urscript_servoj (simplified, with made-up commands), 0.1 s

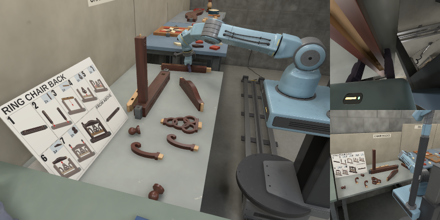R joints 6 82 -59 63 29 76 98, 596 -368 24, -19 -19 -96, 10 -98 17, 43. Torso joints 466. Base. Camera 386 1045 573, 22 -82 -53, -96 -27 1
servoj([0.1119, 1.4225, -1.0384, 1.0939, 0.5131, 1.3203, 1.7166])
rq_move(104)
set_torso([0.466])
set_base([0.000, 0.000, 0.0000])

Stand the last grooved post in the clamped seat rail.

servoj([0.1125, 1.4228, -1.0383, 1.0929, 0.5127, 1.3208, 1.7168])
rq_move(246)
